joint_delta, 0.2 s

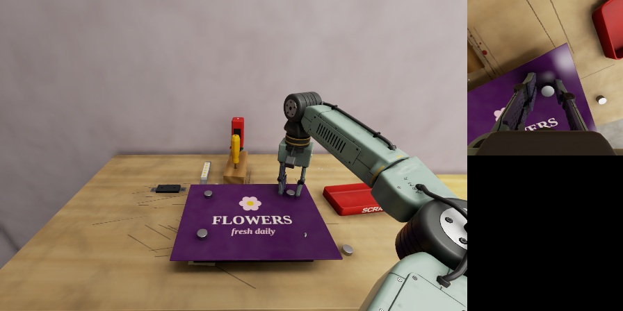R joints 60 106 -80 80 105 -103 49, 761 -178 86, -1 0 -100, -45 -90 1, 34. Torso joints 581. Base. Camera 247 -2 478, 88 -1 -48, -1 -100 0

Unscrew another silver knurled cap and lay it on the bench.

R501497499480491502476499 T501 B500500501
